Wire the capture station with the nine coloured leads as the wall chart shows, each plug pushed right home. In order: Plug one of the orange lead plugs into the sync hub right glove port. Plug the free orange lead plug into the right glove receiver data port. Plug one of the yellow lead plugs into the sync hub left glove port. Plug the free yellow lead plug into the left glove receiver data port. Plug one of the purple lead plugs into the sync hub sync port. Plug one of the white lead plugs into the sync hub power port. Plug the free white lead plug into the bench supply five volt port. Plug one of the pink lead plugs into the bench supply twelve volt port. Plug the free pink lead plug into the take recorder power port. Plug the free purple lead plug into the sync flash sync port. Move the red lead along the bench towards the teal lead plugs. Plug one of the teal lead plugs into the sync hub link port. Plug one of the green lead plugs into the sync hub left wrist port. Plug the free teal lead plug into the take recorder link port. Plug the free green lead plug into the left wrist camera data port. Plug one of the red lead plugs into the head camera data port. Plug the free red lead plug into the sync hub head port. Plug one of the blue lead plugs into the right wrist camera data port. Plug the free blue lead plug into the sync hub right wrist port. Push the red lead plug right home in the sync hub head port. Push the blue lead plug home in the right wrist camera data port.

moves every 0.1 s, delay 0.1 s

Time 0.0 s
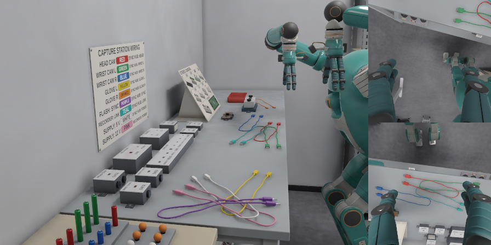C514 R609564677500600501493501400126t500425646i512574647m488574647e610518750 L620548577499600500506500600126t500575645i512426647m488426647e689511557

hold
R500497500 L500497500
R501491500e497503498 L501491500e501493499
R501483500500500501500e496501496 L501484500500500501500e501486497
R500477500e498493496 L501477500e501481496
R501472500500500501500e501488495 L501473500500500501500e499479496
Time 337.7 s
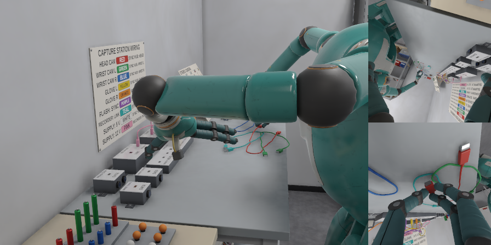C514 R575606669471581449569481430004t500490645i512517647m488505646e625511651 L496567462529567568405525517126t500601626i512398629m488398628e545525390

R481505480
R484509484
R487513488
R491514492
R496511495e491505501
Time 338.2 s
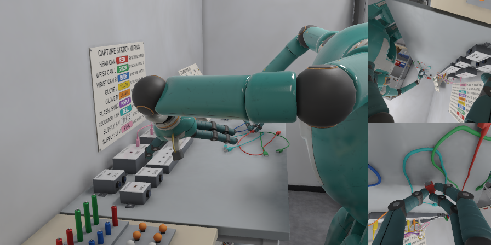C514 R566611660471581449569481431004t500490645i512517647m488505646e622513652 L496567462530567568405525517126t500601626i512398629m488398628e545525390

R499508499
hold
hold
hold
Rt500507497m500497498
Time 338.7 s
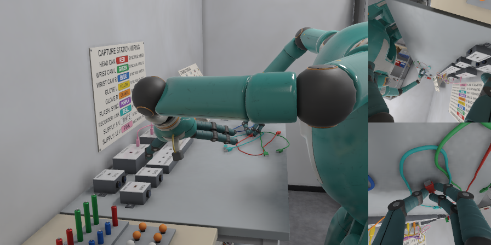C514 R566613659471581449569481431005t500489645i512516647m488506646e621514652 L496568462530567568405525517126t500601626i512398629m488398628e545525390

Rt500508496i500490496m500496497
Rt500507497i500492497m500497498
Rt500502499i500497499m500499499
Rt500499500i500501500m500501500
Rt500497500i500502500m500502500
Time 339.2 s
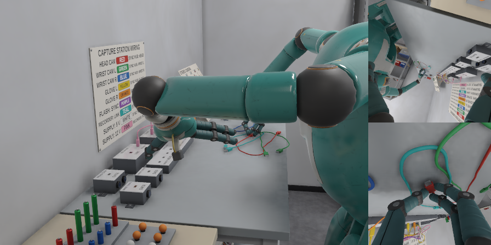C514 R566613659471581449569481430005t500489645i512517647m488506646e620514652 L496567462530567568405525517126t500601626i512398629m488398628e545525390

Rt500497500i500503500m500504500
Rt500496500i500505500m500505500
Rt500490501i500510501m500513501
Rt500488501i500510501m500512501
Rt500488501i500503500
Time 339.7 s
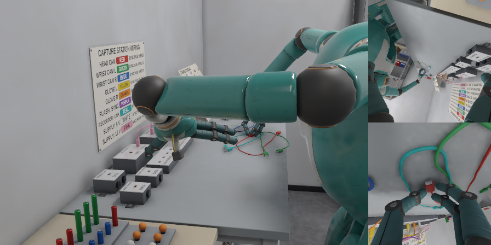C514 R566613659471581449569481431019t500483645i512524647m488515646e621514652 L496567462530567568405525517126t500601626i512398629m488398628e545525390

Rt500490501i500497500
Rt500491501i500495499
Ri500496500
Rt500493502
R500499500i500499500
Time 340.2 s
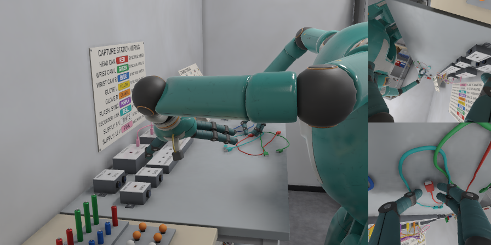C514 R566613659471581449569481431028t500477644i512522647m488521647e621513652 L496567462530567568405525517126t500601626i512398629m488398628e545525390

R500495500
R499488501t500496502
R500481501t500502501
R506480501t500505500
R514484502t500506499
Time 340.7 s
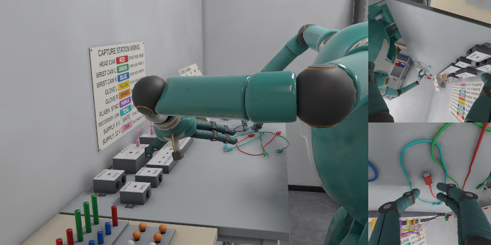C514 R567606660471581449569481430031t500473647i512522647m488521647e625509651 L496567462530567568405525517126t500601626i512398629m488398628e545525390

R524491504
R533498506
R537502507
R537502506499501500500
R537502506
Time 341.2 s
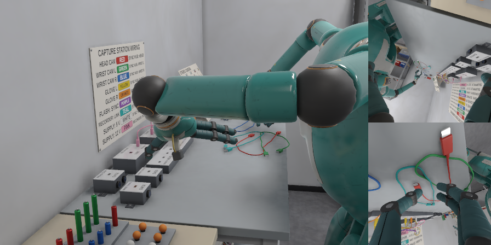C514 R586604664471581449569480430027t500477646i512522647m488521647e633505650 L496567462530567568405525517126t500601626i512398629m488398628e545525390

R535502507
R529502506
R521501504501501500500
R510501502
hold
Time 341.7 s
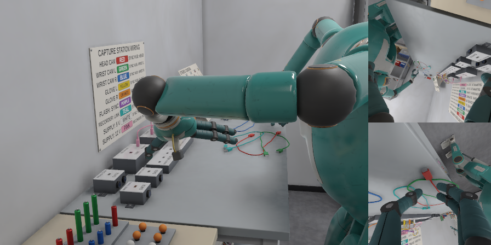C514 R598605666470581450568481429027t500477646i512522647m488521647e637503649 L496567462530567568405525517126t500601626i512398629m488398628e545525390

R500500500
hold
R500501500i500499500
R500504500
R501508500
R502512500499499500500
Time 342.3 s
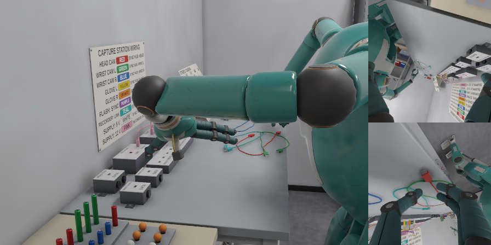C514 R598607666470581449568481429027t500477646i512521647m488521647e636505649 L496567462530567568405525517126t500601626i512398629m488398628e545525390

R502514500
R502513500
R501512500
R501510500
R500508500
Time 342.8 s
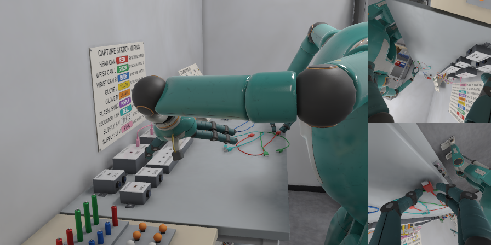C514 R599613666470580449569481430026t500478645i512521647m488521647e633509650 L496567462529567568405525517126t500601626i512398629m488398628e545525390

hold
R501506499
hold
Rt500497502
Rt500500502i500496500m500495500
Rt500502501i500495500
Rt500503501i500495500m500495500
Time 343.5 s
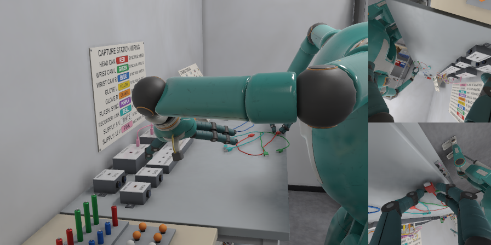C514 R598613667469581449569482430021t500481645i512519647m488519647e633510651 L496568462530567568405525517126t500601626i512398629m488398628e545525390

Rt500503501i500495500m500494500
Rt500503501i500495500m500495500
Rt500504501i500495500m500494500
Rt500504500i500495500m500494500
Ri500495500m500494500
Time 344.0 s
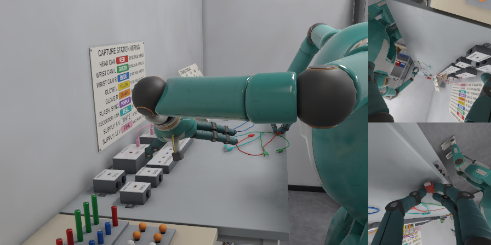C514 R598613666470580449569480430011t500486646i512516647m488511647e633510651 L496568462530567568405525517126t500601626i512398629m488398628e545525390

Rt500499500i500499500m500494500
Rt500503499i500498499m500498499
Rt500507497i500495498m500497497
Rt500511496i500491498m500495497
R501504500i500490498
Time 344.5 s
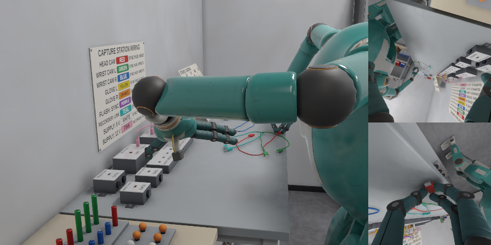C514 R598613666471580448568480430005t500489645i512517646m488505645e633510651 L496568462530567568405525517126t500601626i512398629m488398628e545525390

R501498499
R500491498m500498499
R497484496t500506498m500499500
R495482493t500502499i500491497m500502501
R488487485t500501499i500492497m500503501
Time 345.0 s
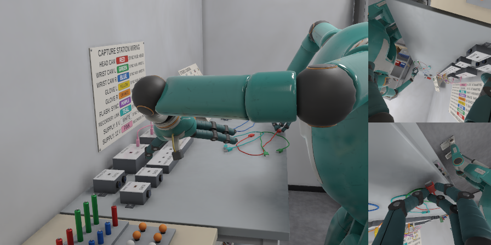C514 R598608665471581449569480430002t500490645i512517647m488502644e636505649 L496567462529567568405525517126t500601626i512398629m488398628e545525390

R482495477
R481502475
R482506477t500504499i500494498
R487511482
R491515488
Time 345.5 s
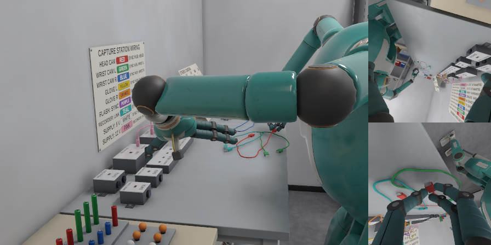C514 R589608653471581449569481430005t500488645i512516647m488505645e637503648 L496567462529567568405525517126t500601626i512398629m488398628e545525390

R495514494
R499509499
R500505501
hold
Rt500505498i500493498m500499500
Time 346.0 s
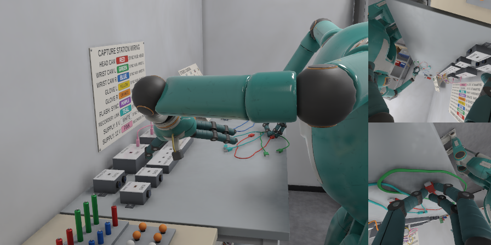C514 R587613651471581449569480430005t500488645i512516647m488505645e635505649 L496567462529567568405525517126t500601626i512398629m488398628e545525390

Rt500506498i500492498
Rt500505498i500494498
Rt500501500i500498500
Rt500499500i500501500m500502500
Rt500497500i500502500m500503500
Rt500496500i500504500m500505500
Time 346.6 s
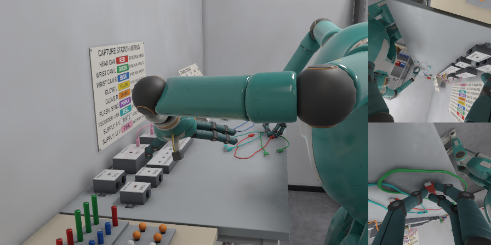C514 R587613651471581449569480430007t500487645i512518646m488506645e635505649 L496567462530567568405525517126t500601626i512398629m488398628e545525390

R501501499t500495500i500505500m500505500
Rt500489500i500510500m500513501
Rt500488500i500507500m500513501
Rt500488501i500502500m500510501
R500501501500500499500t500490501i500496500m500505501
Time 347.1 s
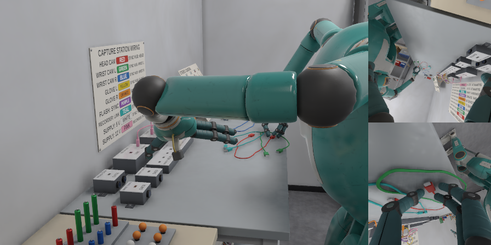C514 R588613650471581449569480430026t500479644i512526647m488519646e635505649 L496567462530567568405525517126t500601626i512398629m488398628e545525390

Rt500491502
hold
Rm500501500
R500499501
R500495501t500494502
R500487500t500496502
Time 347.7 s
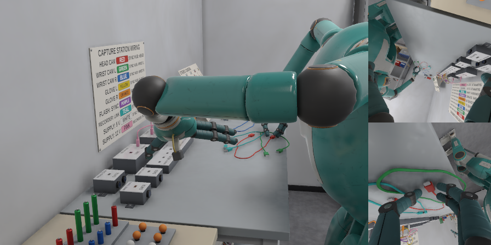C514 R588612651471581449569480430032t500472646i512521647m488521646e636504649 L496568462530567568405525517126t500601626i512398629m488398628e545525390

R498480499t500503500
R491477496499498500500t500506499
R482478492498496501500
R470481487497494501500
R460483482495492501500
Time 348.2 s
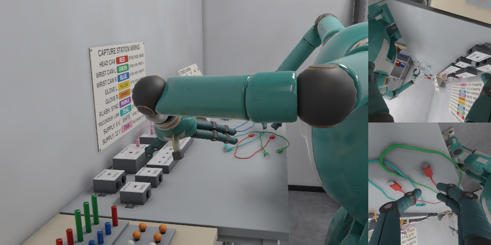C514 R582601648472580446571479433028t500476645i512521647m488521646e638501648 L496567462530567568405525517126t500601626i512398629m488398628e545525390

R455484480494491501500
R455486480495491501500e472511507
R456492479495491502500e468510506
R457497480495492502500
R459503480496493501500
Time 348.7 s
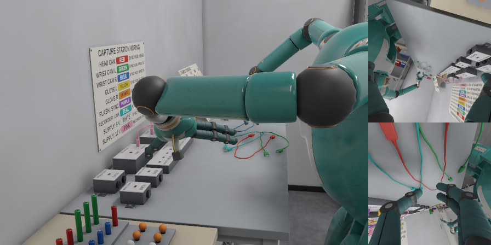C514 R558595636481573435582475448028t500477645i512521647m488521646e622507651 L496568462530567568405525517126t500601626i512398629m488398628e545525390

R460508480496493501500
R460509480496493501500
R462510481496494501500
R470513485497495501500
R480517490498497501500
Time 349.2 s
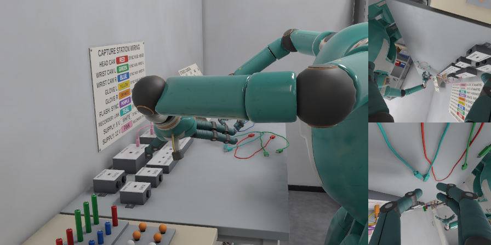C514 R537599624489568427588473462028t500477645i512521647m488521646e601518649 L496567462530567568405525517126t500601626i512398629m488398628e545525390

R490516496
R498514499
R501508500
hold
hold
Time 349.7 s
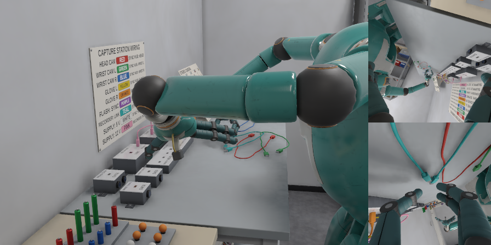C514 R534606622490567426589473463028t500477645i512521647m488521646e597523648 L496567462529567568405525517126t500601626i512398629m488398628e545525390

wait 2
R500504499500499500500t500501500i500499500m500499500
R500509498t500504499i500496499m500497499
R500513497t500501500i500499500m500499500
R500514497t500504499i500497499m500497499
R501514498t500501501i500500501m500499501
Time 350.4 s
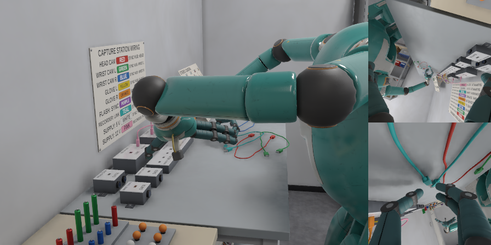C514 R534610621491567426589473464024t500479645i512519646m488520646e596526647 L496567462530567568405525517126t500601626i512398629m488398628e545525390

R501511499t500503500i500498500m500498500
R501508499t500499501i500501501m500501501
R501507500i500501500m500501500
Ri500501500
R503506499
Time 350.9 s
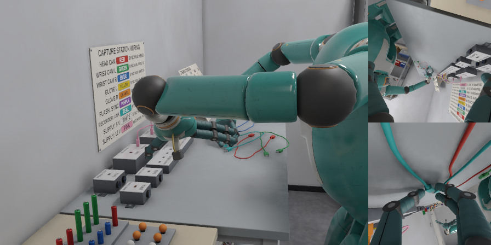C514 R534613621490567426590474464019t500483644i512519647m488519647e595528647 L496567462529567568405525517126t500601626i512398629m488398628e545525390

Rt500495502
Rt500494502m500499500
Rt500500502i500496500m500496500
Rt500502501i500495500m500495500
Ri500495500m500495500
Rt500503501i500495500m500495500
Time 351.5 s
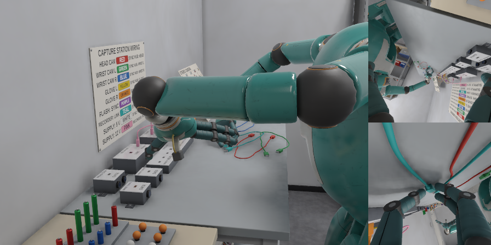C514 R534613621490566426590474464013t500486644i512516647m488515646e595528647 L496568462530567568405525517126t500601626i512398629m488398628e545525390

Rt500503501i500495500m500495500
R503505500501499499500t500503501m500495500
Rt500498500i500501500m500495500
Rm500495500
Rm500495500
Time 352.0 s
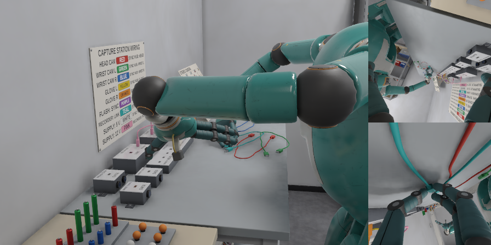C514 R534613621491567426590473465008t500487645i512515646m488509647e595528647 L496568462530567568405525517126t500601626i512398629m488398628e545525390

Rt500504498i500497499m500497498
Rt500516493i500488496m500489494
R502505501t500526486i500479491m500482489
R502504501t500526485i500476489m500483490
R502501501i500475489m500487493
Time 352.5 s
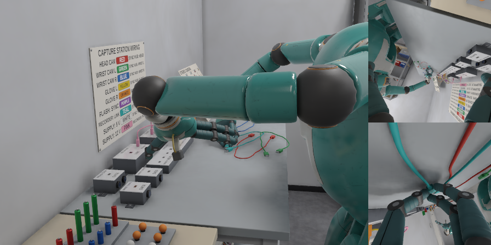C514 R534614621491567426590473465000t500492643i512515646m488498642e595528647 L496567462530567568405525517126t500601626i512398629m488398628e545525390

R503496501t500522487
R503486501i500474488e505486502
R503475502501499501500t500517491i500477490m500492496
R505466506504497503500t500512495i500481493m500497499
R509459509505496503500t500507497i500485494m500501500
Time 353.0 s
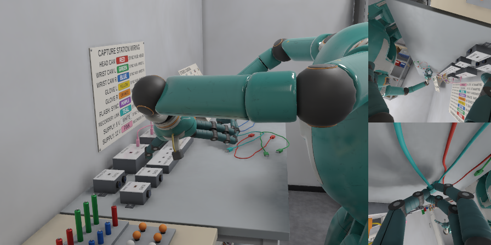C514 R535606622491568427590475465000t500493643i512516646m488498642e599520649 L496567462529567568405525517126t500601626i512398629m488398628e545525390

R511453512506495504500i500485495
R513451514507494505500m500499499
R513451514508493505500
R513450514508493505500
R514450515508494505500i500485494
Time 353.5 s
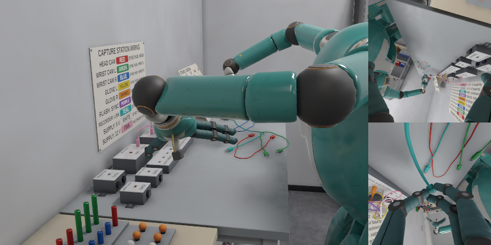C514 R541579629491577436595488473000t500491644i512516647m488500643e615504650 L496567462530567568405525517126t500601626i512398629m488398628e545525390

R514450515508494504500
R513451514507493504500
R513451514507493505500t500510496i500484493m500497499
R513450514508494505500t500513494i500481492m500494498
R513450514508494505500t500509497i500485494m500498500
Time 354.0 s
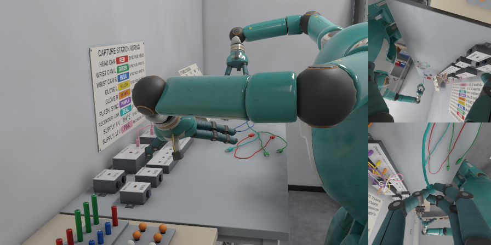C514 R549549639490585449599503484000t500491644i512515647m488499643e627497648 L496567462530567568405525517126t500601626i512398629m488398628e545525390

R513451514508493505500t500510495i500484493m500497498
R511453512508493505500t500513494i500481492m500495497
R504461505507494504500t500516492i500479491m500493496
R494471496507494504500t500519490i500477489m500491495
R480484483508494504500t500521488i500474488m500489494
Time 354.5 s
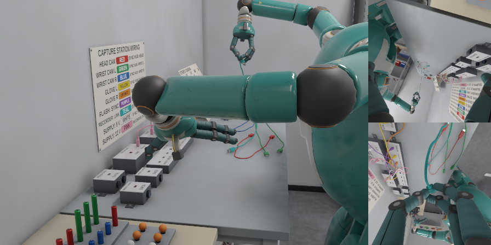C514 R552526643486591460599514498000t500492644i512515647m488498642e629493647 L496567462530567568405525517126t500601626i512398629m488398628e545525390

R469495473508494505500t500523486i500472486m500488493e481493499
R462502467507494505500t500518490i500476489m500492496
R460503464507494505500t500513494i500479491m500496498
R460506464507495504500t500508497i500483493m500499500
R460506464507495505500m500499500
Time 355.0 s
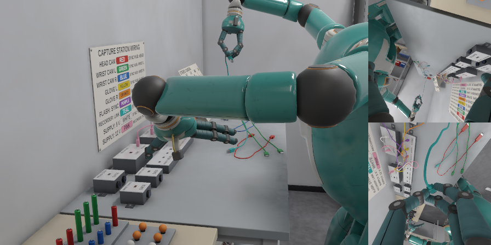C514 R535525627482594470597521510000t500492644i512515647m488497642e615490646 L496567462530567568405525517126t500601626i512398629m488398628e545525390

R460505464507494505500
R460505464507494505500
R462507465507494506500t500511495e465494490
R465511467508494506500e468495489
R473520472510493507500t500512495i500482493m500497498e476499492
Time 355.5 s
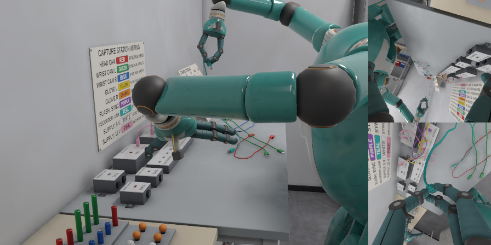C514 R513529607476595481593529525000t500491645i512515647m488498643e595488641 L496567462530567568405525517126t500601626i512398629m488398628e545525390

R482532478512491508500t500511495i500483493
R491542484514489509500t500513494i500481492m500496498
R497550488515488510500t500510495i500483493m500498499
R499553488516488511500
R499553489516488511500
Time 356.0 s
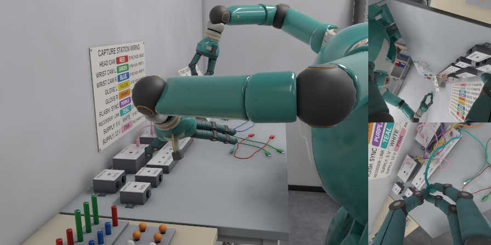C514 R507551597462592499580534550000t500491645i512515647m488498643e590493640 L496567462530567568405525517126t500601626i512398629m488398628e545525390

R499553489516487511500t500514494i500481492m500496498e488516500
R499552489515487510500t500510495i500483493m500498499
R495547492514489509500t500512495i500482493m500497499
R490542496512491508500t500511495i500483493m500498499
R484535500509493507500t500510496
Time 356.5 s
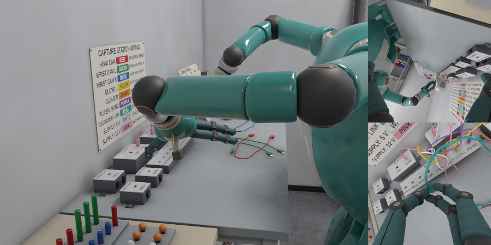C514 R505578591444582512559530575000t500491645i512515647m488498643e580506639 L496567462530567568405525517126t500601626i512398629m488398628e545525390

R480529504507495505500e484520494
R479525506506496504500e486516493
R480520506504497503500t500511495e489514494
R486515504503498502500e492511496
R492510502502498502500e495508498
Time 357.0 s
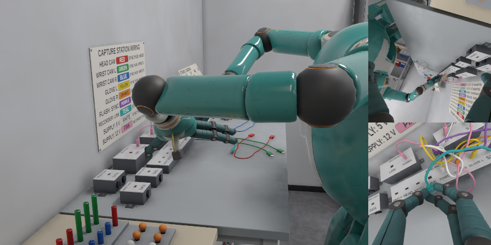C514 R494593593436575515550526583000t500491645i512515647m488498643e573515635 L496567462529567568405525517126t500601626i512398629m488398628e545525390

R496504501
hold
hold
hold
R495501501500502500500
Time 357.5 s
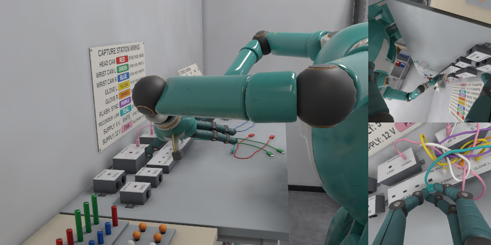C514 R493594593435574515548526584000t500491645i512515647m488498643e573516635 L496567462530567568405525517126t500601626i512398629m488398628e545525390

R488503502500503500500
R482504503501504500500
R478505504501505500500
R481506503500505500500
R488507502500503500500
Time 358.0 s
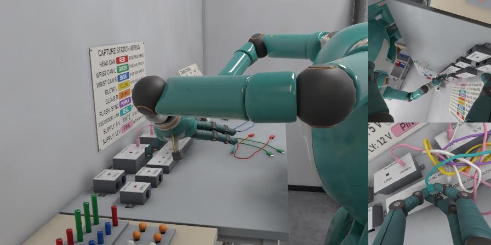C514 R484597595436574521555525580000t500491645i512515647m488498643e567519630 L496567462530567568405525517126t500601626i512398629m488398628e545525390

R495507501
R498507500
R500507500
R500506500
R500504500
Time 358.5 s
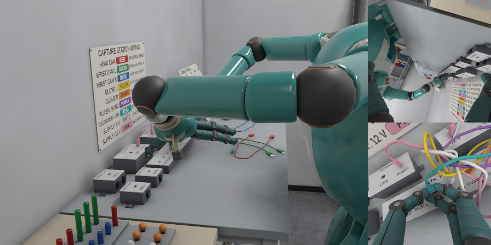C514 R482601595436574521556525579000t500491645i512515647m488498643e565522629 L496567462530567568405525517126t500601626i512398629m488398628e545525390

R500502500
hold
Rt500512494i500482492m500497498
Rt500515493i500480491m500495497
Rt500518491i500477490m500493496
